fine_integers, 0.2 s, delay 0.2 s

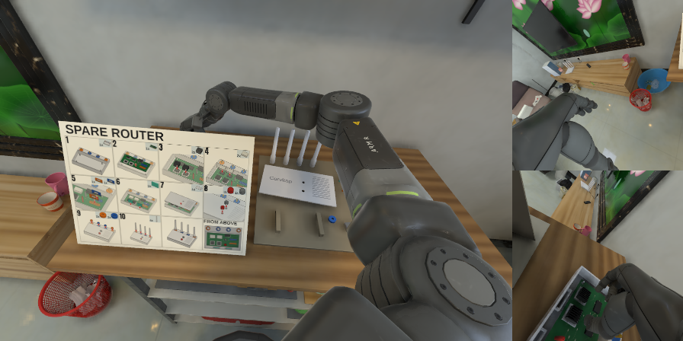R 651 -269 80, 1 -1 -100, 87 49 1, 27, tips 15 18 124, 15 76 125, 6 44 74, -10 40 66, -21 40 59. L 298 419 326, 0 0 -100, -98 -17 0, 96, tips 15 12 123, 21 -106 124, 4 -106 125, -13 -107 122, -28 -104 102. Base. Head -39 40. Camera 112 -52 533, 52 -49 -70, -63 -77 7
65058,-26863,7968,15865,26991,3,2668,1498,1822,12410,1549,7594,12548,627,4385,7385,-959,4015,6623,-2112,3960,5933,29808,41892,32605,24050,-20181,44,9600,1508,1200,12308,2108,-10566,12423,400,-10620,12530,-1252,-10690,12154,-2812,-10438,10221,0,0,0,-6864,7004

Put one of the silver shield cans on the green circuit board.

56204,-34897,7884,14477,27833,19,2740,1509,1755,12408,1550,7620,12545,624,4374,7360,-965,4031,6556,-2112,3860,5933,29723,41783,32653,24059,-20186,45,9600,1508,1200,12309,2108,-10566,12423,400,-10620,12530,-1252,-10690,12154,-2812,-10438,10221,-2,-1,1,-6858,7002
